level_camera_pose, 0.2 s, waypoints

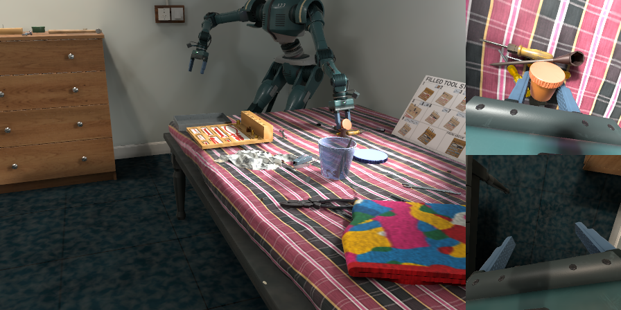R -224 397 2585, -25 94 -22, -67 0 75, 110. L 511 540 1869, 13 96 -26, -89 0 -45, 45. Base. Camera 575, 0 34 94, 100 0 0
R444599896475594478433500575110 L628635717513596474411500455045 B500500500

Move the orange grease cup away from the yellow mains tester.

R444599896475594478434499575110 L628633717513596474411500455038 B500500501
